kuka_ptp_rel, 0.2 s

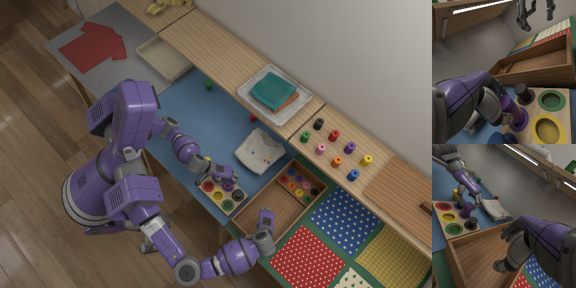R joints 72 69 -31 82 108 -71 -55, 530 -373 901, 8 11 -99, 57 81 14, 52, tips 15 13 125, 24 80 125, 6 81 125, -10 41 66. L joints 70 8 -68 110 -1 -84 55, 477 -123 812, 22 -10 -97, -91 33 -24, 35, tips 15 -20 125, 24 -71 126, 5 -70 126, -10 -43 56. Torso joints 360. Base. Camera 200 -678 2353, 17 44 -88, 94 -34 1

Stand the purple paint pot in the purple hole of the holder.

R: PTP_REL {A1 -0.07, A2 0.07, A3 0.04, A4 0.03, A5 0.07, A6 0.03, A7 -0.04}
L: PTP_REL {A1 -0.24, A2 0.07, A3 -0.10, A4 -0.17, A5 -0.26, A6 0.32, A7 0.06}
L: GRIP(20.0)
